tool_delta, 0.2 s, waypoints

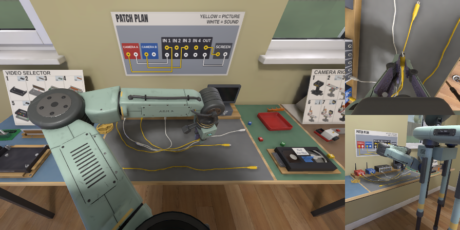R 125 467 382, 7 96 26, 28 23 -93, 11. Base. Head 0 41. Camera 551, 0 66 76, 100 0 0

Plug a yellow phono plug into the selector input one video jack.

R489474492508504482489 B500500500
